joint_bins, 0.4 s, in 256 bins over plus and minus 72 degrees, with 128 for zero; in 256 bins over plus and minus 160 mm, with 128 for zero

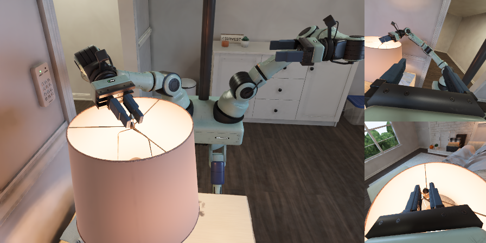R joints 44 54 103 67 122 -55 -23, 586 -177 1203, 67 63 -39, 69 -73 0, 22. L joints -77 -29 -70 91 38 91 98, 271 208 1287, -4 -100 -7, -100 4 6, 94. Torso joints 317. Camera 1123 -27 1511, -86 -5 -50, -7 100 1

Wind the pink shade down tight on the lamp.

138 113 115 150 113 152 169 28 128 128 128 128 128 128 128 255 128
